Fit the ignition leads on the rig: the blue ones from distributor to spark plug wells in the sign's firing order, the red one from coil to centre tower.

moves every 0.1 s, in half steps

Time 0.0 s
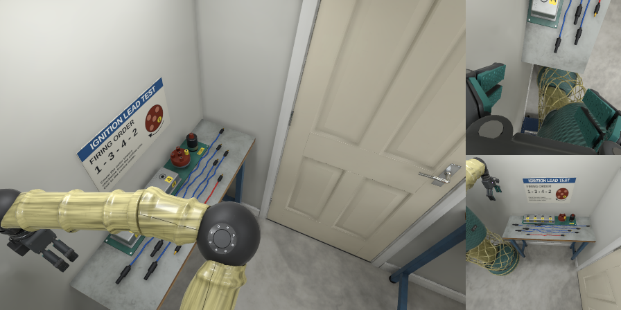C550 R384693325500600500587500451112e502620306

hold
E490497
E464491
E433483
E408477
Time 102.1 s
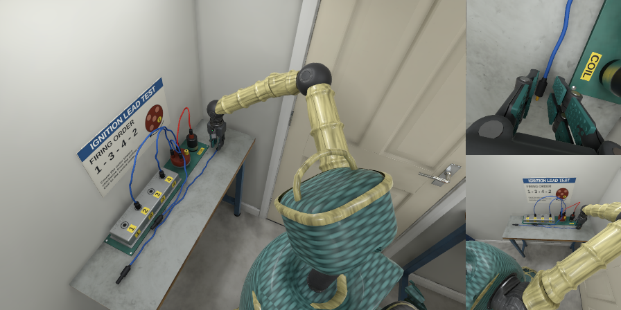C550 R487770498500600500409500542026e574640454

R499508497501500498500
hold
hold
hold
R500504500
R500512500
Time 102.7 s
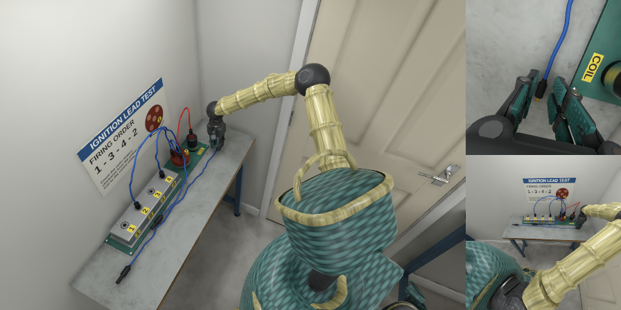C550 R487771498501600501409500542026e572641454

R500522500499502502500
R500528500499506502500
R500528500500506500500
R498522499
R499516497500502500500
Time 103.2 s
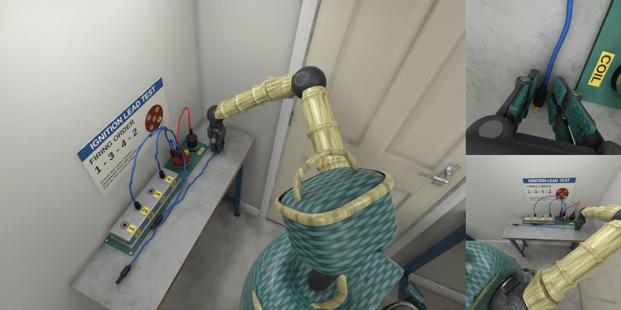C550 R487778498500600500411500545026e570645455

R501510498
R501506498500500500474
hold
hold
hold
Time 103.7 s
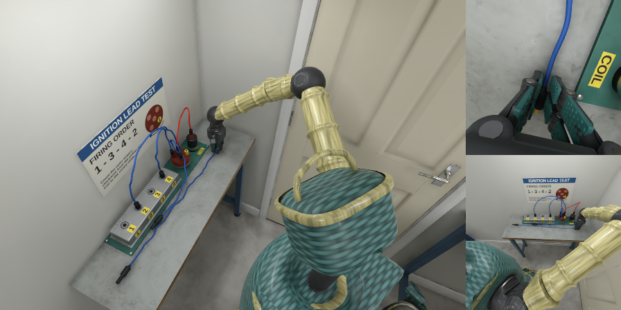C550 R487778498500600500411500546015e570645455

hold
hold
R503488499
R501470498501502503500
R498448496502512513500
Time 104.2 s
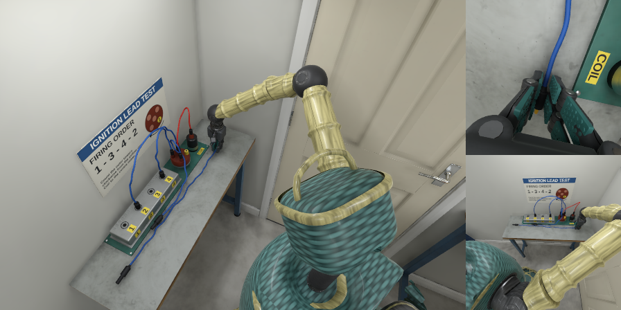C550 R487774498498600501412498547014e571643454

R495436493500522523500e564464493
R491440488499530534500e581470496
R488452484499536541500e582474494
R485458478498536543500e577478491
R479458472495534544500e571482490
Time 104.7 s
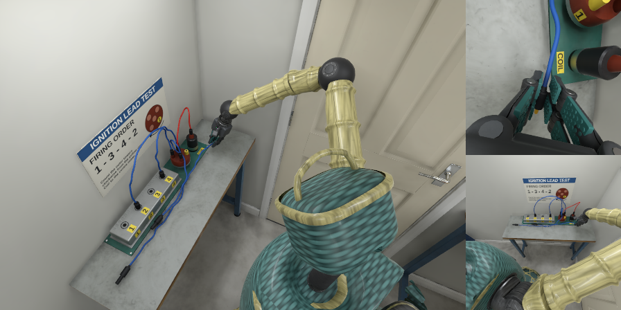C550 R484760494465593506436471571014e590634452

R477460468493534544500
R476466465493532544500
R475472463492532546500
R473472459492532546500
R473472459490530545500
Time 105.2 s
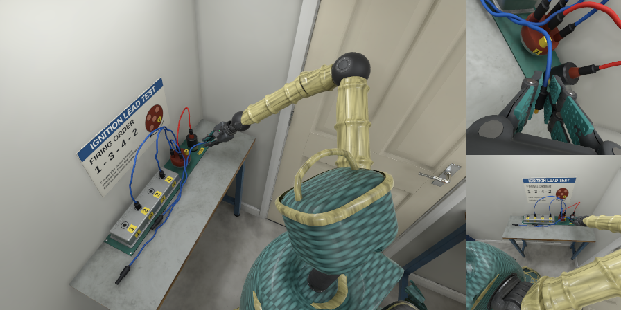C550 R478752485434574515474459587014e598627448

R473472459490530545500
R472472461489530547500
R471474462489528547500e501522514
R469476466488528549500
R463480472490526550500
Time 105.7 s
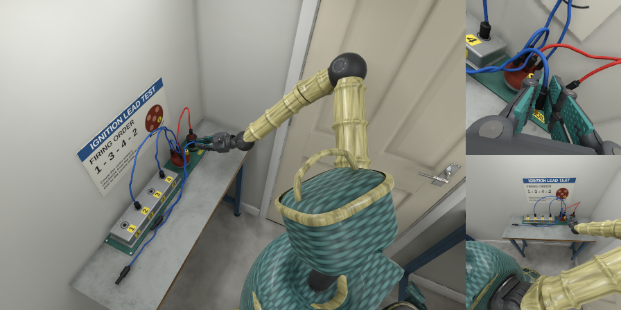C550 R469744474414539532521469593014e596628448

R459486479490524550500
R457490487488524549500
R460496497488520544500
R464502507490514538500
R465508512493510533500
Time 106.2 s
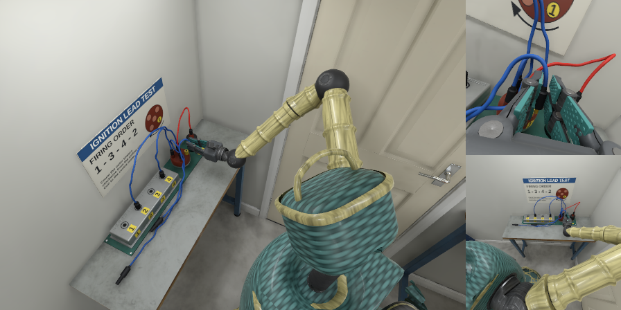C550 R459742473412508546546492589014e593649459

R469510514494508526500
R474508513495504516500
R482504508498502508500
R492502502
R497500498
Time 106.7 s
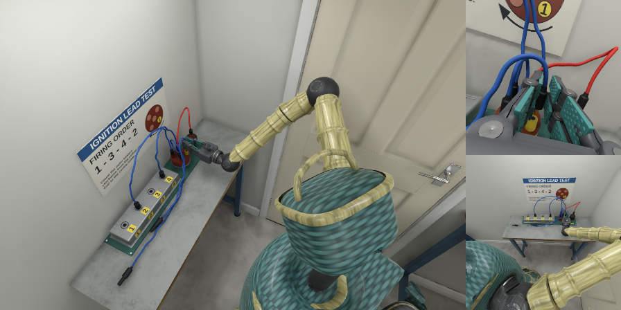C550 R454744475413500549549500587014e588659462

hold
hold
hold
R498500499499500502500
hold
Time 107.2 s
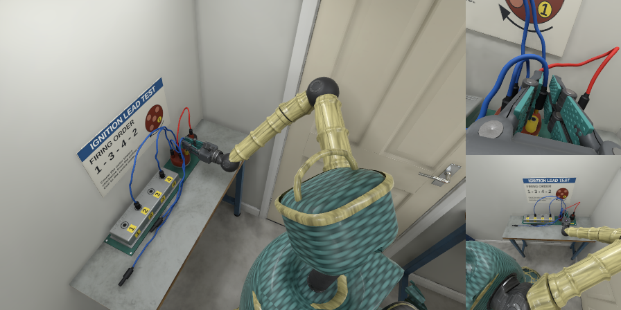C550 R454744475413500549549500587014e588659462

hold
hold
R501498498
hold
R500500500
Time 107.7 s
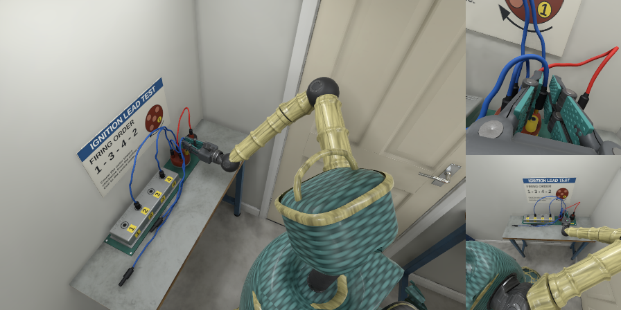C550 R454744475413500549549500587014e588659462

R497504501
R497508501
R497508501
R497508501497500501500
R498508499
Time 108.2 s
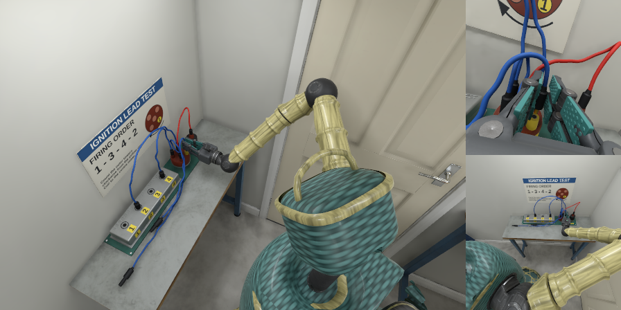C550 R453746476413500549549501587014e587661462

R498510499
R498512499
R498514499
R501516498
R501520498e498516503
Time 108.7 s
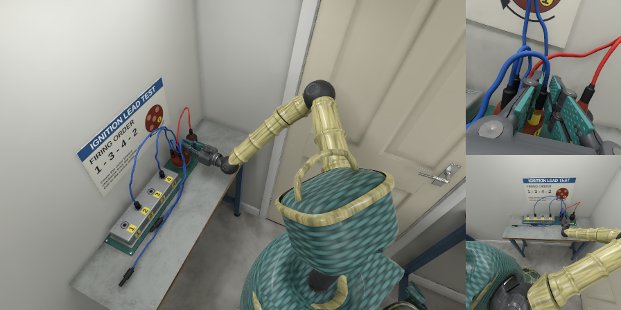C550 R453750476413499549549501587014e585663463

R500528500498500496500e498518503
R500532500497500494500
R500538500495500493500
R500540500
hold
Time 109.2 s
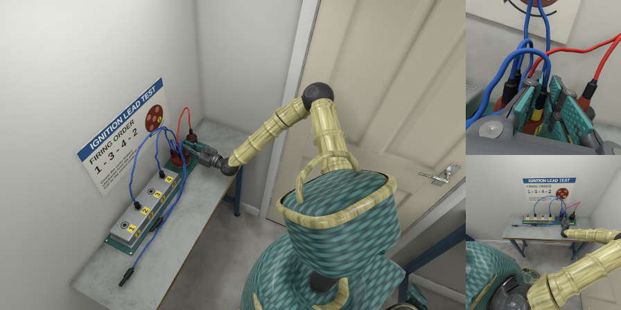C550 R453752476413499549549501587014e585666463

R500530500
R500514500496500495500
R500500500497500498500
R500494500
R500492500
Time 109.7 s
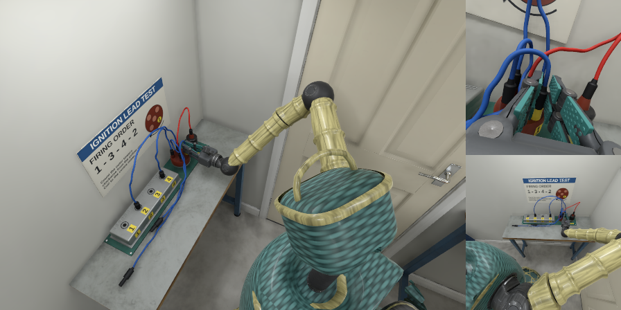C550 R453752476413501549549501587014e585665463

hold
hold
R501498498500500500500
hold
hold
hold
R501498498
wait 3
R501498498500500500512
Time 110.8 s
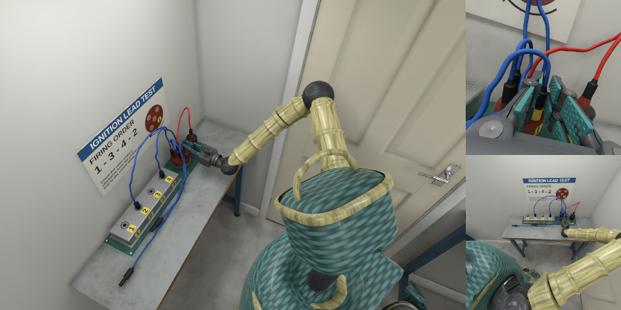C550 R453752476413501549549502587014e585664463

hold
hold
hold
hold
hold
hold
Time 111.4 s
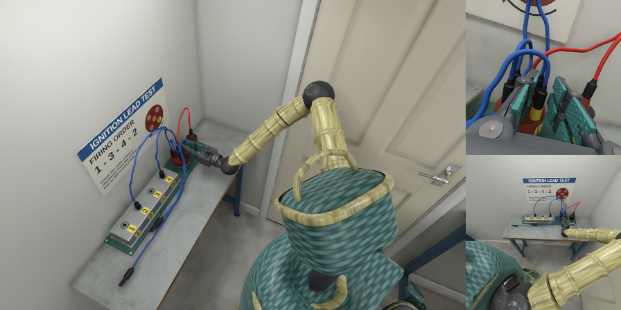C550 R453751476413501549549502587026e585664463

R511496493502500501500
R525494485
R549492471
R571494458498504499500
R588496447490514497500
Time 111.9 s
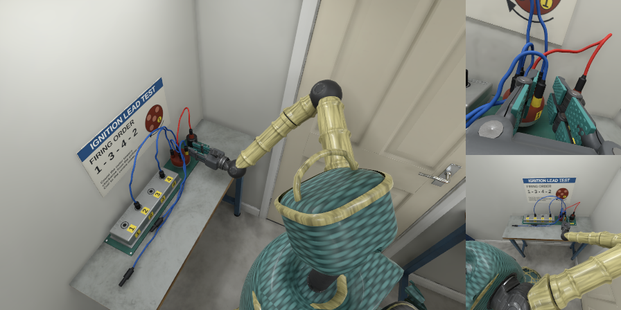C550 R464750470414501550550501586026e594662462

R588496436484524495504e549494496
R563496428479536492500e507496500
R532500426476544490500
R497506429474546489500
R476508430476548490500
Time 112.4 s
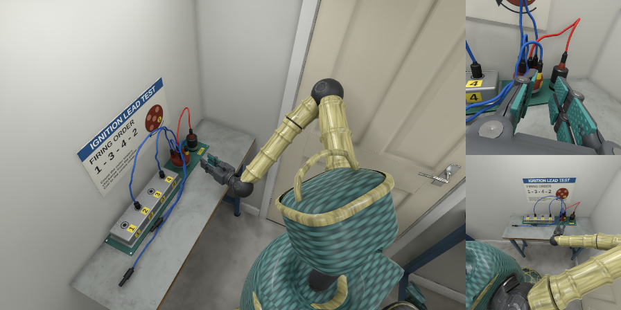C550 R477750451435520574576513564030e589661462

R461506424476548490500
R450506415476548490500e350534487
R440506405475540492500e359544480
R433508396471530495500e369536470
R431508395465518500500e391504464
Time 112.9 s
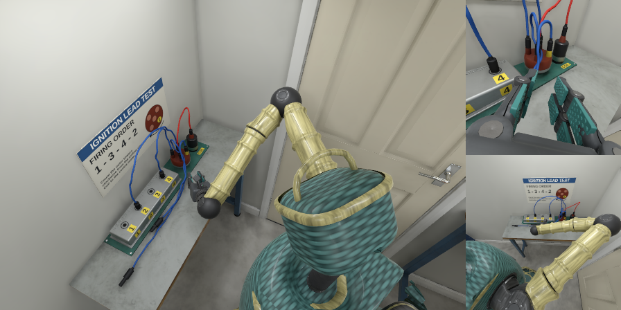C550 R464752427469544584595517526030e552669458

R432508394459506506500e426502473
R435506397453498510500e466522492
R439508407448492509500e493540505
R444508417447492511500e504546509
R448508419446494510500e507550508
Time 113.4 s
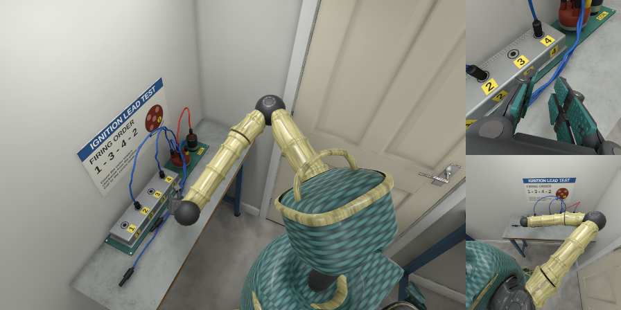C550 R447754400465574558593533515030e541676455

R448506419447498508500e504554509
R447506420446502506500e495558504
R446506418445508503500e481556496
R445508415446514497500
R444508414452518491500
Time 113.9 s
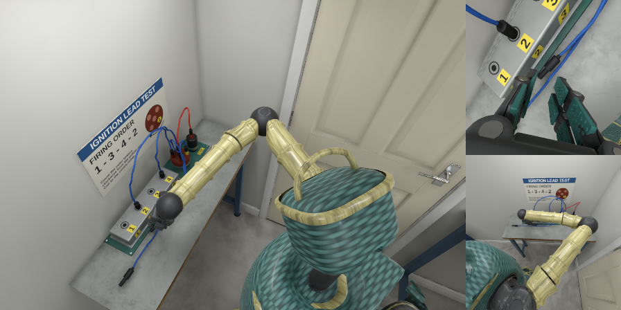C550 R432756377465592517592537490030e535690454

R443508411456524484500e432560462
R442506408464528479500
R445508412470530476500
R449512417479526476500
R457516426489520480500e425522442
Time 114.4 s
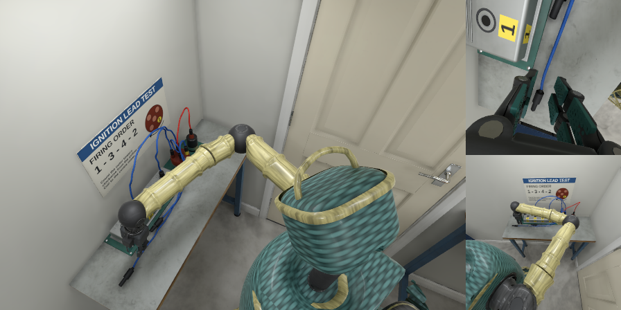C550 R417758353486599493590510458030e513701440

R470526448494514487500e447528455
R485534470496510491500
R497528489498506496500
R504522498498502499500
R503510499498502499500
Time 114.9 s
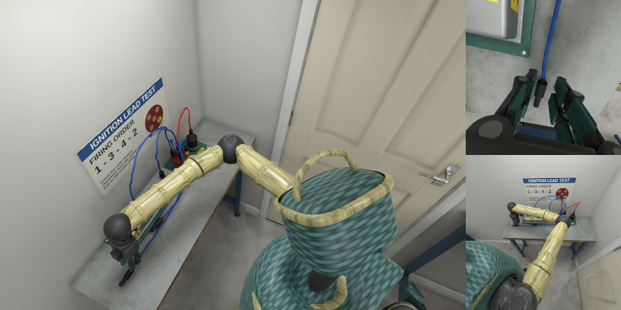C550 R413766345494599490587500451030e505707433

R502502501
hold
hold
R498508499
R498518496500498500500
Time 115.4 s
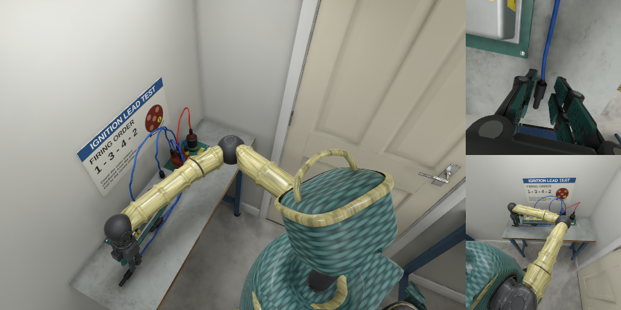C550 R413767345494599490587500450030e505707433

R495532493500494500500
R493542492500492500500
R495540493500492500500
R499532495
R499522497
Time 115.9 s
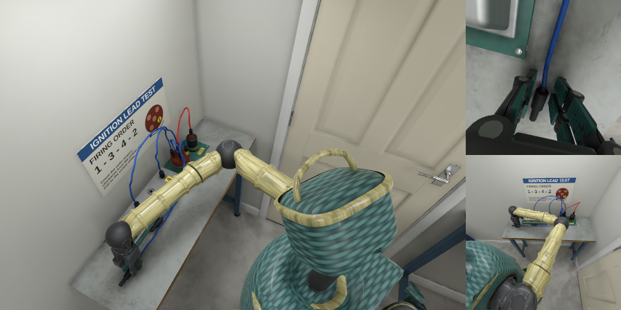C550 R412777344495599489589500455030e504712431

R498514499
hold
R501506498500500500490
R500506500500500500490
R500506500500500500490
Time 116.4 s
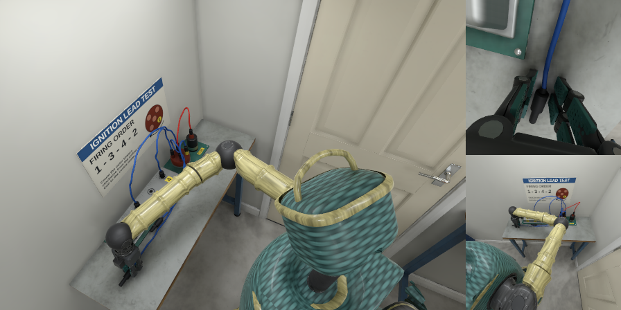C550 R412777344495599490589500455030e503712430

hold
hold
R498506499499500502480
hold
hold
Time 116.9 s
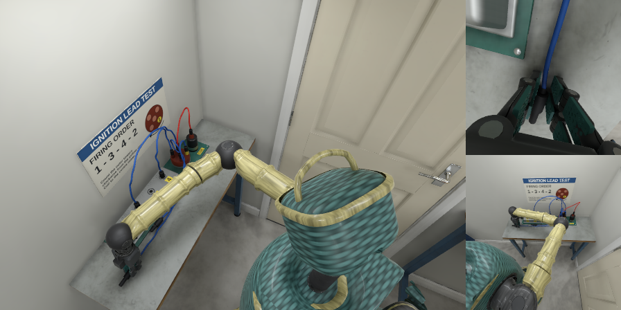C550 R412778343495599490589500455020e503712430

hold
hold
hold
hold
R499488502e503506502
R499470502501496503500e502492504
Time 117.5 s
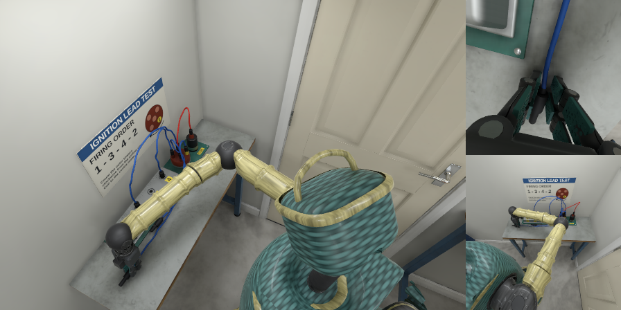C550 R411777344495599490589500455019e503712431

R500452504510488506500
R500440507522478513500
R500444512532470516500
R502452520538466515500
R503458527540466514500
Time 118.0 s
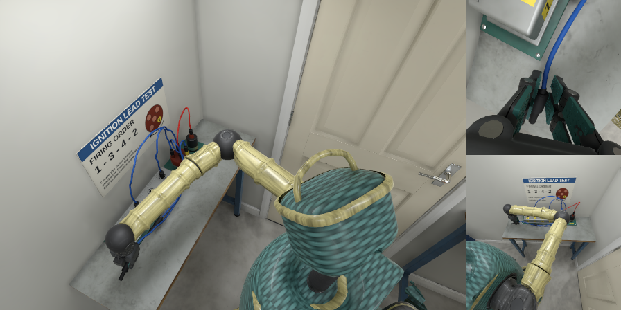C550 R412763347483598510596519478019e501695430

R503460534542466515500
R505464540543466513500e506428501
R506468545541466512500
R506470550542464511500
R507472552541462510500
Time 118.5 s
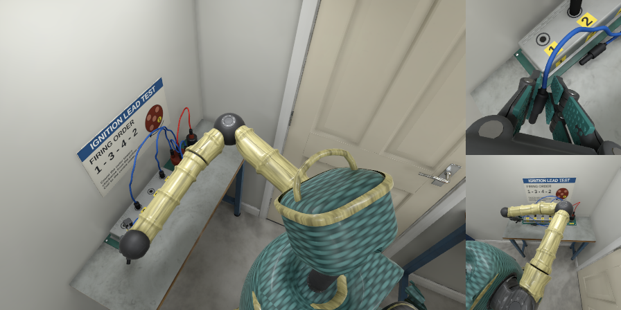C550 R413754358462584538592531521019e503675430

R507472552540462511500
R506472554536460514500e541448521
R506474554534458513500e550456529
R503478550533458515500
R498480547532456516500
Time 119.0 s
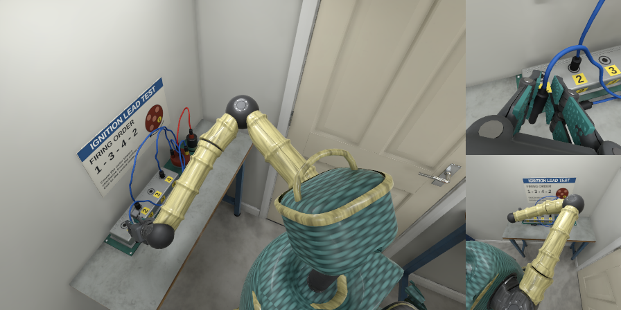C550 R414747373436563545571527565019e515660436

R490482545532456516500
R483488541532458516500e545488526
R475496534529460517500e538506527
R472502525528466516500
R469506517526472515500
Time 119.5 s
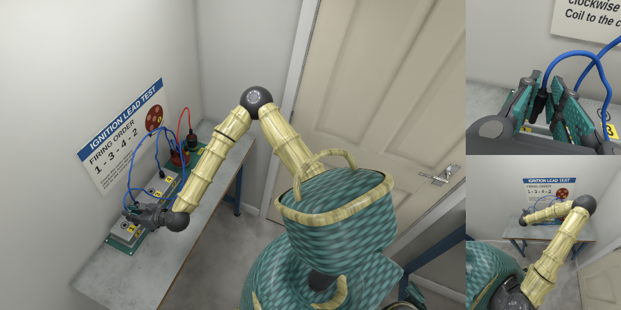C550 R409744383413540530537511592019e526657443

R468508511522478513500
R470508508517482510500
R474508505512488507500
R482506503507494504500
R490502501
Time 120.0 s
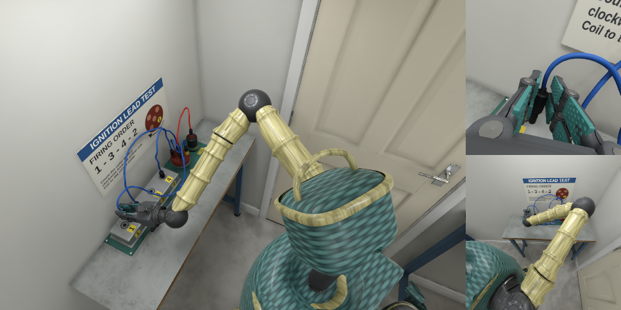C550 R402746386407528522523500597019e524661443

R497500501
hold
hold
R499502495501500505500
R497504489503500511500
R496504486504500514500
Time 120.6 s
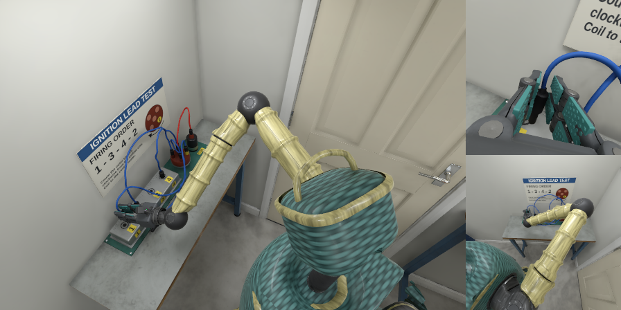C550 R401747385406524522523499597019e523664443

R495504485504500514500e489540503
R496504486504500514500
R497506489505500512500
R498506492502500508500
R499506495501500505500
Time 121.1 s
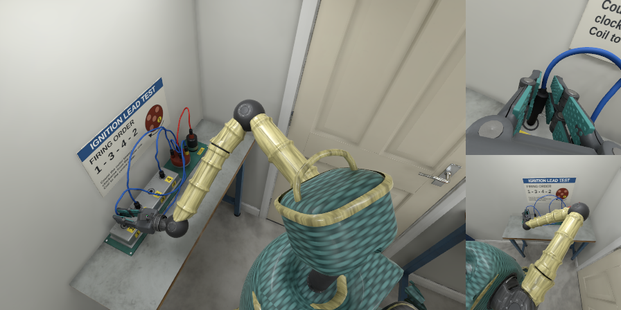C550 R400748382404513523523499597019e520672443

R499506497
R500510500
R500512500
R500512500
hold
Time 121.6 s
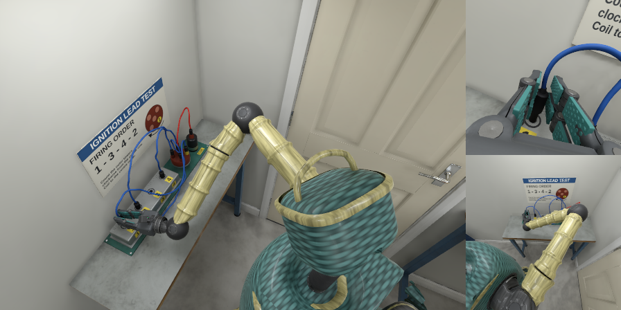C550 R400751381403511523523499597019e519675443

hold
hold
R498510499
R498522499
R498526499
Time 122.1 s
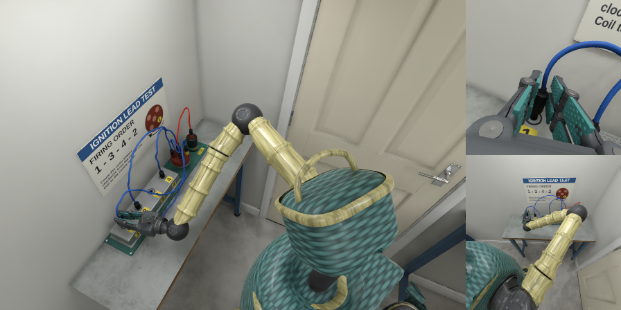C550 R400752381403511523523499597019e519676443

R498532499
R498534499499500497500e494528499
R498544499499500495500
R497552501496498491500
R497546501
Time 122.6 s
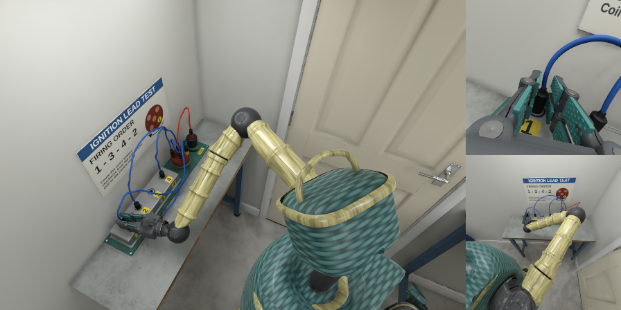C550 R400757381403510523523498597019e518681443

hold
hold
R496520500498500492500
R496506500499500495500
R496498500
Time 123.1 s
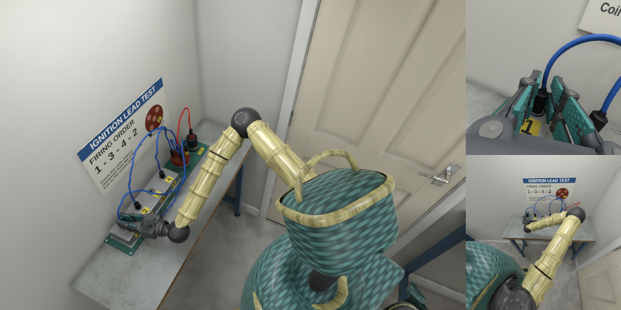C550 R400757381403510523523499597019e518680443

R496494500499500497500
hold
R498494499
hold
hold
R501498498
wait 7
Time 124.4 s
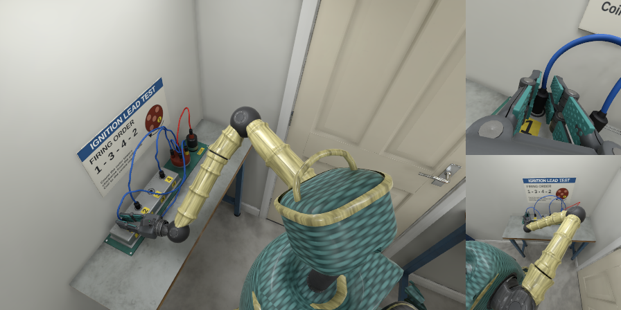C550 R400757381403511523523499597019e518679443

R500500500500500500511
hold
hold
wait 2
R501500498
hold
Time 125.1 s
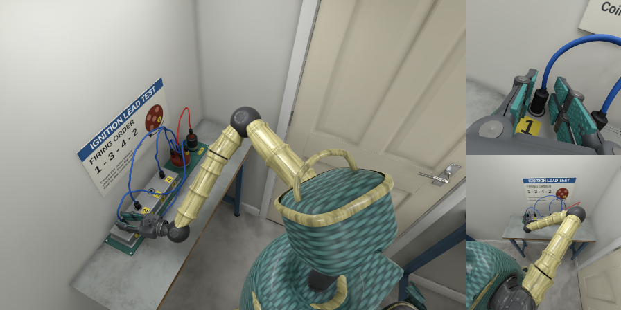C550 R400757381403511523523499597030e518679443

hold
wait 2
R511496497
R529492494498500499500
R554492490490502497500
R573496489482504492500
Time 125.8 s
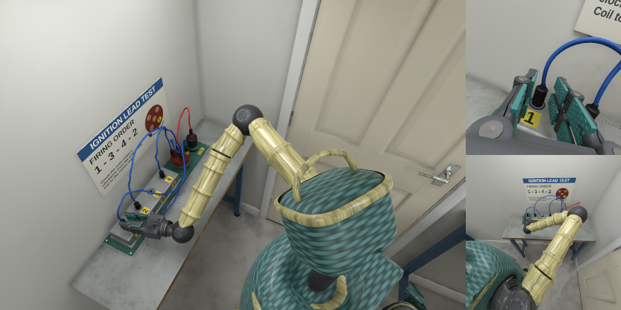C550 R407756380404513523524502597030e521678445

R570498492467506485500e558500536
R557500498453508482500
R547502502448508479500
R543502502448506479500
R540502503448506479500
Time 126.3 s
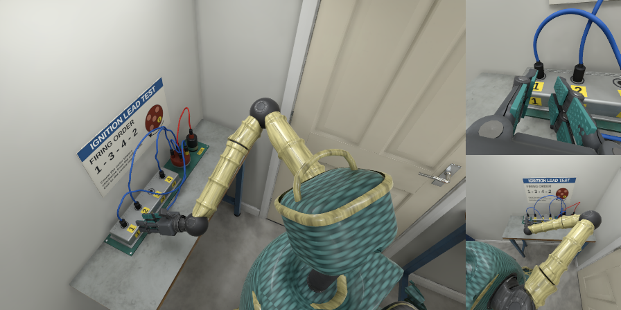C550 R422756379409538518533536587030e538677454

R538502506448504479500e573492529
R537502508447504476500e578490529
R537502508447504476500e570482520
R535502507449506477500e561470515
R534502508451508474500e554462511
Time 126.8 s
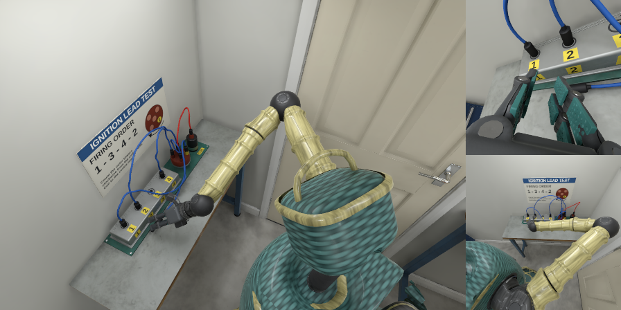C550 R433757381421561497548565559030e557673460

R533502510452510472500e543452502
R535504511454514471500e529440494
R535502511458522469500e515430486
R535502511463526464500e506428482
R532506516470532464500e496434479
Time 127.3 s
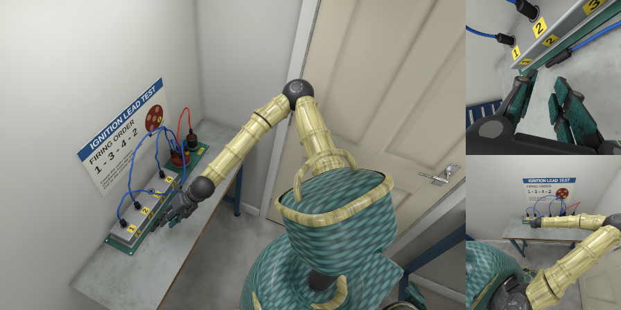C550 R443757383438576480573565519030e565658459

R526508522479538465500e485440478
R515514525487540462500e468452475
R500514528496542463500
R485516526504544465500
R478514522509544468500
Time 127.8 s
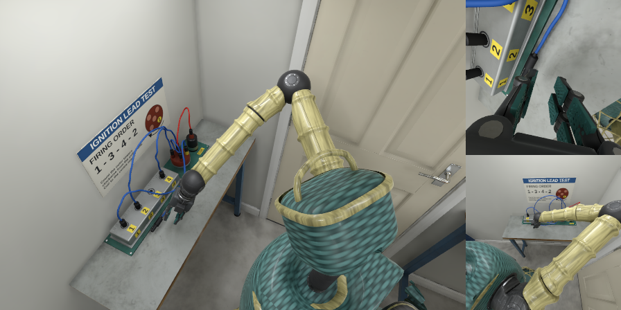C550 R446761390459591492590538480030e555646452

R473512519512540472500
R470510520513534478500
R466512519512526484500
R462512517509516489500
R469508514506508494500
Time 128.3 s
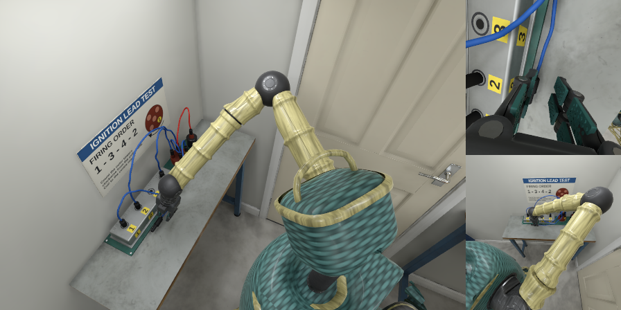C550 R437764395478597509587524457030e536642442

R481504510
R493502505
hold
hold
R499500497
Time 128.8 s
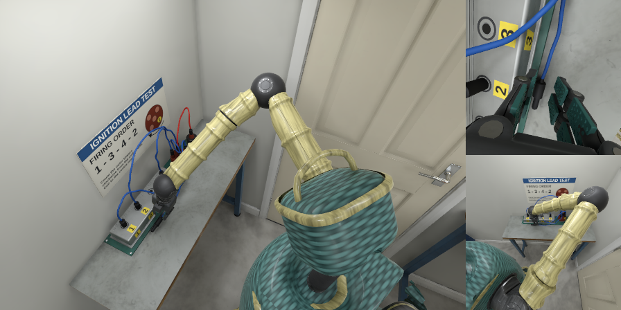C550 R435765397479597511587524456030e534642441

hold
hold
R498506499
R496512500
R491522499500498500500
